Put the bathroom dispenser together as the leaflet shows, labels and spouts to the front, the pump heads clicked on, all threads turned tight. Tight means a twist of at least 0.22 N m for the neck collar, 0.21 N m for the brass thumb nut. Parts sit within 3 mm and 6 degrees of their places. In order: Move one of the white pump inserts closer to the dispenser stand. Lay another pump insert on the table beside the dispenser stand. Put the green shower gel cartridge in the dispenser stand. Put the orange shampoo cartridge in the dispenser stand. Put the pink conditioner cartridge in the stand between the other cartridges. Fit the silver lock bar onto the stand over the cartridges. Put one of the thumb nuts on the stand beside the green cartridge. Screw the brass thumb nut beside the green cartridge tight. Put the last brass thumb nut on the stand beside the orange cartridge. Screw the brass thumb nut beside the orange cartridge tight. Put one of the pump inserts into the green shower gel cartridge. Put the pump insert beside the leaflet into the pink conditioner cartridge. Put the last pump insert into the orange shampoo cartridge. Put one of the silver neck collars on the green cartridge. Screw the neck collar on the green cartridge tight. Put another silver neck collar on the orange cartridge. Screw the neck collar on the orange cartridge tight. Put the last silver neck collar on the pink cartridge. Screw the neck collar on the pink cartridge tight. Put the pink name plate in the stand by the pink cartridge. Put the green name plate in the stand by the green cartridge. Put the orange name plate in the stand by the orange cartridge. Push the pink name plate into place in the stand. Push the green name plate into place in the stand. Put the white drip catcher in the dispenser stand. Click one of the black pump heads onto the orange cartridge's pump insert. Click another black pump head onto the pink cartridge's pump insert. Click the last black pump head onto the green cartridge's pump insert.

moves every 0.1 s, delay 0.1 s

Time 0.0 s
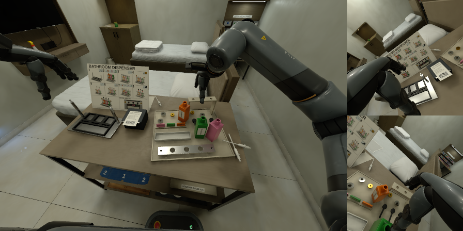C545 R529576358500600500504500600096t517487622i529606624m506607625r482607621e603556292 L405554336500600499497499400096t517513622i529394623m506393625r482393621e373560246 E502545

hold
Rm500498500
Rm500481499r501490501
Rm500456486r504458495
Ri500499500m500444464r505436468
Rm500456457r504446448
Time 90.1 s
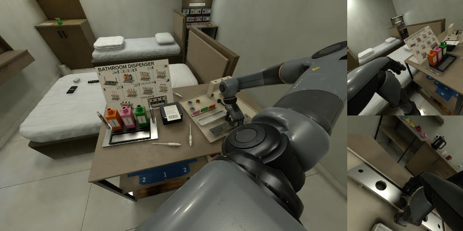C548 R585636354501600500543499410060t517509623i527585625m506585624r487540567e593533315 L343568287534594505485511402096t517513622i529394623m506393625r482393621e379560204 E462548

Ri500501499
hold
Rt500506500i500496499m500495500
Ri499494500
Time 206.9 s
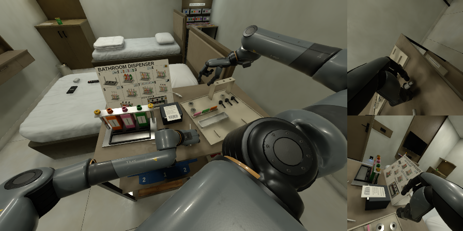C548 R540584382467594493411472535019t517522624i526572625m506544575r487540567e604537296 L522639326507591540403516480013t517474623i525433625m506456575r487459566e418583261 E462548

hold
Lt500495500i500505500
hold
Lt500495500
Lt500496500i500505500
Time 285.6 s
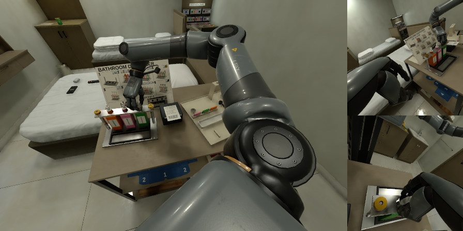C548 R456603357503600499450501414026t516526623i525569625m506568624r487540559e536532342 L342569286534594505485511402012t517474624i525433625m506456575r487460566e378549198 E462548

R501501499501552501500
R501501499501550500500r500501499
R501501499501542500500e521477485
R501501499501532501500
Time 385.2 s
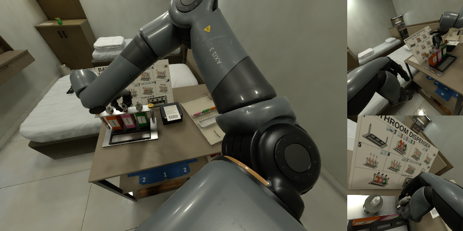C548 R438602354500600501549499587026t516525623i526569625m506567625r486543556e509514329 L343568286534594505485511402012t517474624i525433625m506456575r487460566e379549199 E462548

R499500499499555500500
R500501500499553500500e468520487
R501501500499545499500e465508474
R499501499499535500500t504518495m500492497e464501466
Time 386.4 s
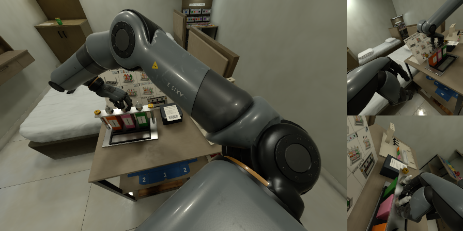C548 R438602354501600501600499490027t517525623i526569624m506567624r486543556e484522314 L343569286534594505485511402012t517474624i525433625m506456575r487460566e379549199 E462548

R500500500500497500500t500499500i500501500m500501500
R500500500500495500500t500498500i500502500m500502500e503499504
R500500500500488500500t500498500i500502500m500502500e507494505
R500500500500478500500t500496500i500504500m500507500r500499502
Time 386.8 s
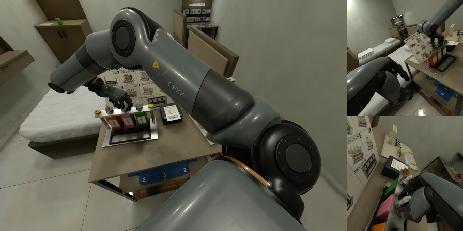C548 R438602354501600502600499495031t517523623i526571625m506568625r486543556e485521314 L343569286534594505485511402012t517474624i525433625m506456575r487460566e379549199 E462548

R500499500500464500500m500507500r500499505
R501499499500454500500m500506500r500499505
R501500498501450500500i500500499m500502500r500499505e521467494
R501500499501449500500i500499500m500499500r500499505
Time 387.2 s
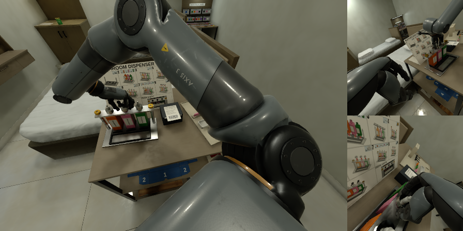C548 R438602354501600501589499545039t517519623i526575625m506575625r487542560e490512314 L343569286534594505485511402012t517474624i525433625m506456575r487460566e379549198 E462548

R502500500500449500500r500499504e536478512
R502500500499449500500r500499503e549493531
R502500501500450500500r500499502e556506538
R502500502500450501500e559515537
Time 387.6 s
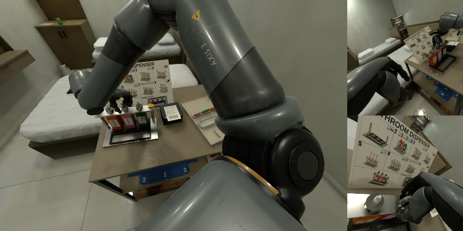C548 R439603354501600501531499595039t517519623i526574625m506575625r487541565e506503320 L343569286534594506485511402012t517474624i525433625m506456575r487460566e379549199 E462548

R501500501500449501500e559519531
R501500501500449500500e556522525
R502500501500450500500e551523519
R502500503499451501500
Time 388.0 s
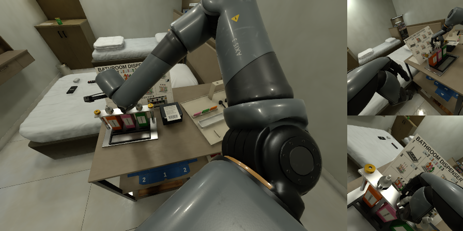C548 R438603353501600501455500589039t517519623i526574625m506574625r487540567e530510333 L343568286534594505485511402012t517474624i525433625m506456575r487460566e379549198 E462548

R502501503499458501500
R502501503500466500500
R501500502500469500500
R500500503500471500500e499499499
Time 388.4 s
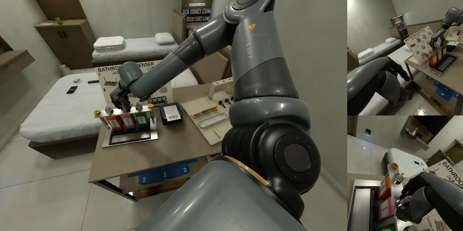C548 R439603353501600500410501543039t517519623i526574625m506574625r487540567e542514335 L343569286534594505485511402012t517474624i525433625m506456575r487460566e378549198 E462548

R499500502500473500500e503513506
R500500501500474500500e508527512
R501500501500474499500e508534514
R501501501500469499500e504541515
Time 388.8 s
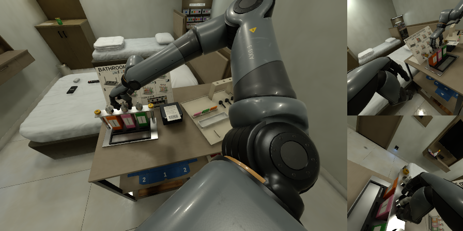C548 R439603353501600500400501503039t517519623i526574625m506574625r487540567e543519337 L343569286534594505485511402012t517474624i525433625m506456575r487460566e379549199 E462548

R500500500500462499500e494546515
R500500500500456500500
R499500501500452500500
R498499500500449500500
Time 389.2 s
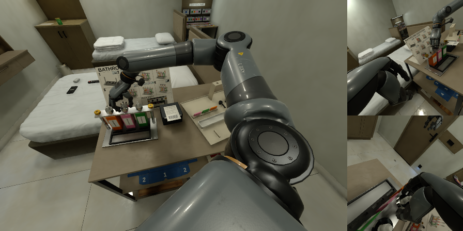C548 R439603354502600500414501450039t517519623i526574625m506574625r487540567e541537343 L343569286534594505485511402012t517474624i525433625m506456575r487460566e378549198 E462548

R498499500500448499500e447516497
R499500500501448499500
R498500499501448499500e443503485
R499500499501448499500
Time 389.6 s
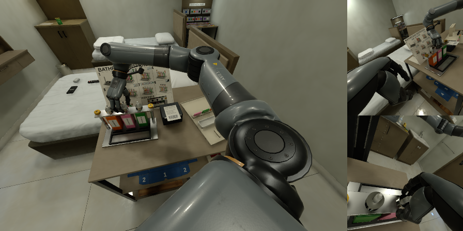C548 R439603354501600500474500404039t517519623i526574625m506574625r487540567e520545342 L343569286534594505485511402012t517474624i525433625m506456575r487460566e379549198 E462548

R498498500502448499500e450501478
R499499500502449499500e457496478
R499499499502450499500e465484478
R499498500502452499500e474478480
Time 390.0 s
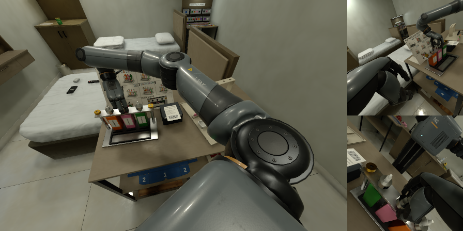C548 R439603354500600499549499413039t517519623i526574625m506574625r487540567e500545334 L343569286534594505485511402012t517474624i525433625m506456575r487460566e379549198 E462548

R499497501502459499500e486482486
R499498501502470499500
R500499501502485500500
R500499501501496500500
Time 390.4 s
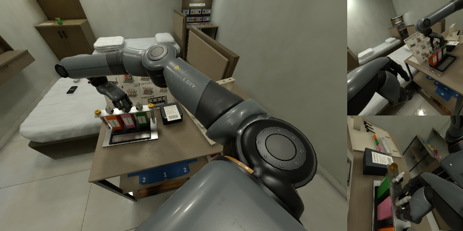C548 R438602354501600500590499457039t517519623i526574625m506574625r487540567e493539328 L343569286534594505485511402012t517474624i525433625m506456575r487460566e379549199 E462548

hold
hold
hold
Re497491495
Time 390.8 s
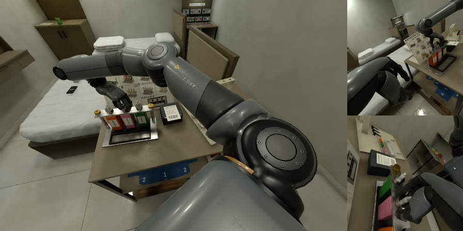C548 R438602354501600501592499460039t517519623i526574625m506574625r487540567e493538328 L343568286534594505485511402012t517474624i525433625m506456575r487460566e379549198 E462548

R500500500e494487492
Re494489492
R500500499t500501500i500499500m500499500e495489491
Rt500505500i500495500m500495500e496493494
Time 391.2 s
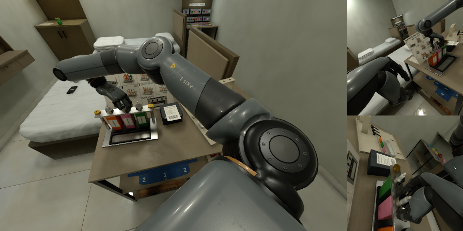C548 R438603354501600501592499460039t517519623i526574625m506574625r487540567e491535326 L343569286534594505485511402012t517474624i525433625m506456575r487460566e379549198 E462548

hold
R500501500500501500500i499495500m500495500
R500500500500502500500t500503500i500500499m500495500
R500500500500502500500t500499500i500501500m500495500
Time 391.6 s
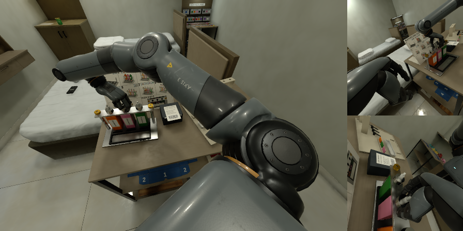C548 R438602354501600501591499459031t517523623i526571625m506570625r487540567e489533324 L343569286534594505485511402012t517474624i525433625m506456575r487460566e379549198 E462548

R500500500500503500500t500505499i500496499m500497499
R500500500500510500500t501515497i499490499m500494497r500500497
R500501501500519500500i499491498
R501501501500532500500t502514497r500500497
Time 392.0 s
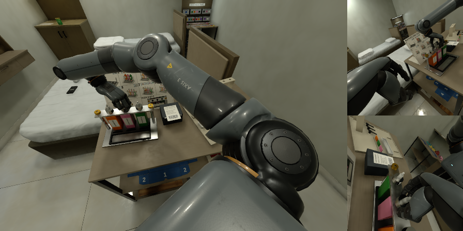C548 R438602354501600501588500452028t516523623i526569624m506568625r487540566e489534325 L343569286534594505485511402012t517474624i525433625m506456575r487460566e379549199 E462548

R501500501500545500500t503515496i499491498m500493497r500500497
R501501501500551500500t503518495i499490498m500492497r500500497
R501501501500553501500t503521494i499489497m500490496r500500497e541500528
R502500501500553501500t503523493i499487496m500489496r500500497e556505533
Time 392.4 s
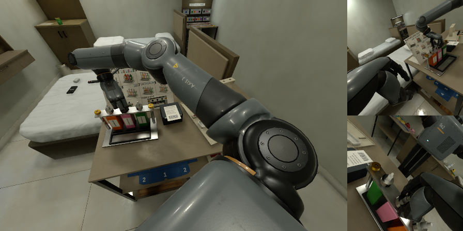C548 R438603354502600502543500410027t517525623i526569625m506567624r487540562e495536329 L343569286534594505485511402012t517474624i525433625m506456575r487460566e379549198 E462548

R502500501499553501500t503524492i499486496e560504528
R502500501500553501500m500489496r500501497
R502499500500553501500t504524492e560493513
R502499499500553501500
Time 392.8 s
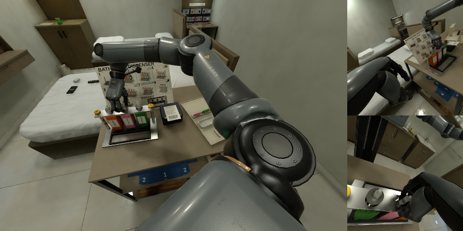C548 R438603354503600501465501406026t516526623i526569624m506567624r487540559e519535340 L343569286534594505485511402012t517474624i525433625m506456575r487460566e379549198 E462548

R501500499501553501500r500501499e547476497
R501500499501549501500
R501500499501543501500e521466488
R500500499501537501500
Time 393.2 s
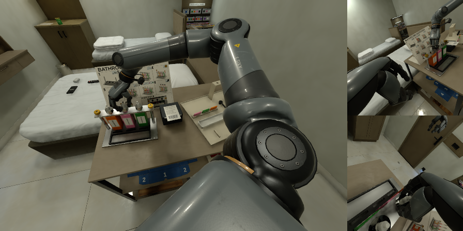C548 R439603354503600500409502459026t516526623i526569624m506567624r487542557e538527340 L343568286534594505485511402012t517474624i525433625m506456575r487460566e378549198 E462548

R500500498500528501500
R501499498500518501500e494472486
R501499499501514501500t505522494i499487497m500490497r500501499
R500500499501513500500t505516496i499490498m500493498
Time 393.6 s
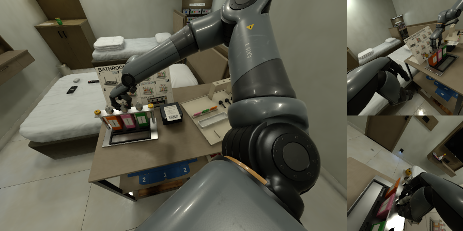C548 R439603354501600499400502501026t516526623i526569624m506567624r487542557e539513335 L343569286534594505485511402012t517474624i525433625m506456575r487460566e379549198 E462548

R499500498500513500500
R500499500500513500500t503518495i499488497m500492497e480475481
R501500499500513500500t503521494i499487497m500491497e490486489
R501501498500514499500t503520495i499488497
